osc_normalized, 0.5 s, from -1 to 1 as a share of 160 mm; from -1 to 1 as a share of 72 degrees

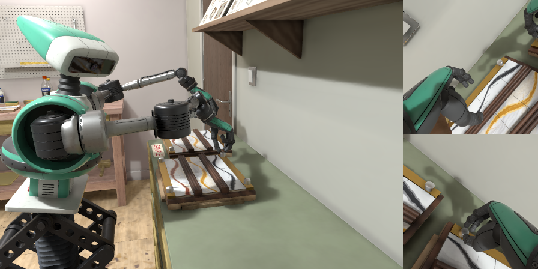R 581 132 90, 1 0 -100, 100 0 1, 11, tips 15 33 124, 24 59 126, 6 59 126, -10 40 66, -21 39 60. L 571 396 170, 0 0 -100, -95 32 0, 65, tips 15 -7 124, 24 -87 125, 6 -87 125, -10 -40 66, -21 -40 59. Base. Camera 247 -1042 463, 20 95 -25, 98 -21 -2

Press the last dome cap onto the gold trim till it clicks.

[-0.002, -0.008, -0.075, 0.000, 0.000, 0.000, 0.88, -0.002, 0.030, -0.007, -0.001, -0.014, -0.002, 0.006, -0.014, -0.006, 0.003, 0.000, -0.005, -0.002, 0.000, 0.007, 0.000, 0.000, 0.000, 0.000, 0.000, 0.000, -0.37, 0.000, 0.000, 0.000, 0.000, 0.000, 0.000, 0.000, 0.000, 0.000, 0.000, 0.000, 0.000, 0.000, 0.000, 0.000, 0.000, 0.000, 0.000]
